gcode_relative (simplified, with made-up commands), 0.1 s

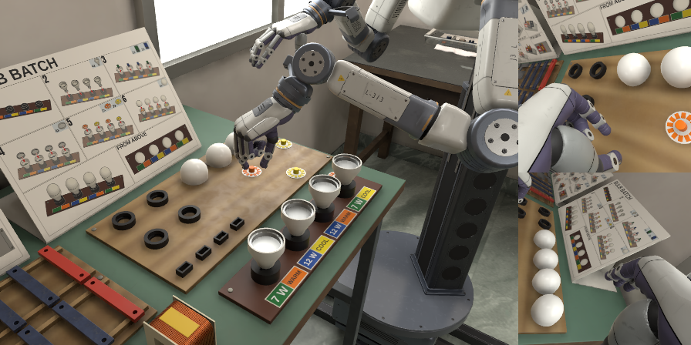R 449 30 988, 30 16 -94, 83 44 34, 96, tips 15 -12 123, 21 106 124, 4 106 125, -13 107 122, -28 104 102. L 500 329 901, -1 5 -100, -98 -18 0, 10, tips 15 -29 124, 15 -65 126, 6 -44 75, -10 -40 66, -21 -39 60. Base. Camera 489 1061 1358, 0 -84 -55, -100 -1 1

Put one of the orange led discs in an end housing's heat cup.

T2 G91 G1 X2.5 Y-18.7 Z-6.4 A-0.3 B-0.3 C-0.9 S10.0
